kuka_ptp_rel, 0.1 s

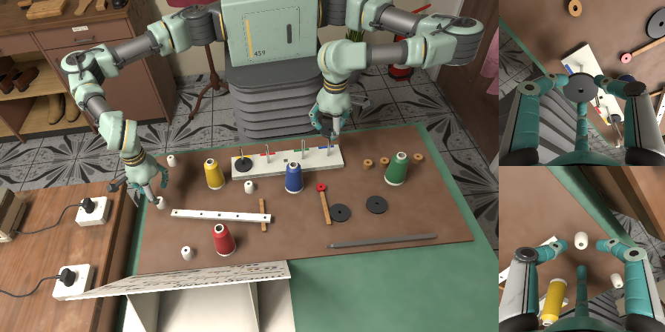R joints 93 67 -101 104 -121 99 -8, 453 -403 82, 0 0 -100, -97 -25 0, 50, tips 0 -33 147, 29 16 147, -28 16 147. L joints 95 37 -90 133 -120 109 61, 353 134 146, 0 0 -100, 100 -1 0, 49, tips 0 30 147, 28 -16 146, -31 -18 147. Torso joints 330. Base. Camera 1073 -63 878, -64 -5 -76, 6 99 -12

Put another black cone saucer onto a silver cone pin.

R: GRIP(50.3)
L: PTP_REL {A1 -0.38, A2 -0.10, A3 -0.28, A4 0.04, A5 -0.46, A6 -0.25, A7 0.26}
L: GRIP(34.1)
